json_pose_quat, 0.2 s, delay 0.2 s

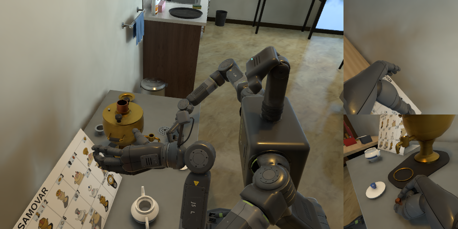R 346 -234 19, -38 64 -67, 86 51 0, 6, tips 15 32 125, 15 62 126, 6 43 75, -10 40 66, -22 39 60. L 491 242 465, 73 -64 -24, -66 -75 -1, 96, tips 15 12 123, 21 -106 124, 4 -106 125, -13 -107 122, -28 -104 102. Base. Camera 317 711 921, 6 -80 -60, -99 -12 6
{"right": {"position": [0.346, -0.234, 0.019], "rotation": [0.355, -0.453, -0.793, -0.203], "gripper": 0.006, "thumb": [0.015, 0.032, 0.125], "index": [0.015, 0.062, 0.126], "middle": [0.006, 0.043, 0.075], "ring": [-0.010, 0.040, 0.066], "little": [-0.022, 0.039, 0.060]}, "left": {"position": [0.491, 0.242, 0.465], "rotation": [0.214, 0.736, -0.278, 0.579], "gripper": 0.096, "thumb": [0.015, 0.012, 0.123], "index": [0.021, -0.106, 0.124], "middle": [0.004, -0.106, 0.125], "ring": [-0.013, -0.107, 0.122], "little": [-0.028, -0.104, 0.102]}, "base": [0.000, 0.000, 0.000]}

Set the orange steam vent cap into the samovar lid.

{"right": {"position": [0.347, -0.234, 0.021], "gripper": 0.000, "thumb": [0.016, 0.040, 0.122], "index": [0.016, 0.055, 0.123], "middle": [0.006, 0.043, 0.070], "ring": [-0.010, 0.040, 0.061], "little": [-0.021, 0.039, 0.056]}, "left": {"rotation": [0.215, 0.736, -0.277, 0.579]}}
